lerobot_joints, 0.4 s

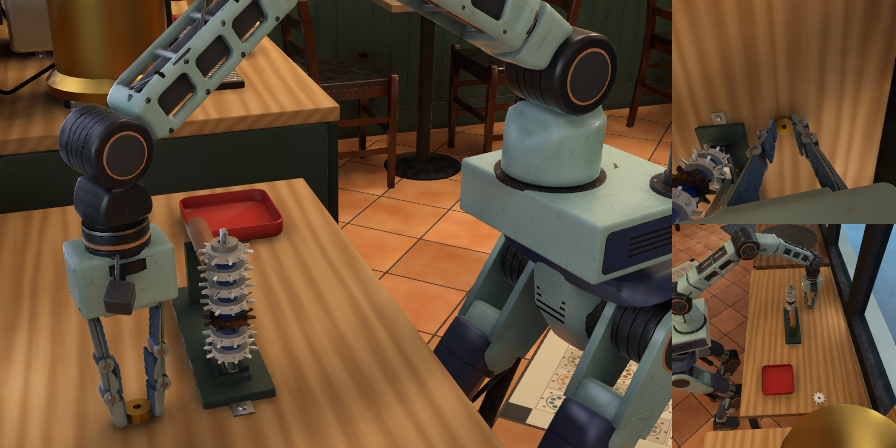R joints 1 53 12 70 -11 57 -75, 644 63 25, 0 0 -100, 100 -5 0, 27. Torso joints 328. Base. Camera 861 851 592, -46 -78 -42, -86 51 0
{"j1.pos": 0.7, "j2.pos": 53.4, "j3.pos": 11.7, "j4.pos": 70.4, "j5.pos": -11.2, "j6.pos": 57.4, "j7.pos": -74.9, "grip.pos": 19, "t1.pos": 328.4, "forward.pos": 0.0, "left.pos": 0.0, "turn_left.pos": 0.0}

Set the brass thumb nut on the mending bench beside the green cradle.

{"j1.pos": 0.7, "j2.pos": 53.4, "j3.pos": 11.7, "j4.pos": 70.7, "j5.pos": -11.2, "j6.pos": 57.0, "j7.pos": -74.9, "grip.pos": 33, "t1.pos": 328.1, "forward.pos": -0.1, "left.pos": 0.2, "turn_left.pos": 0.0}
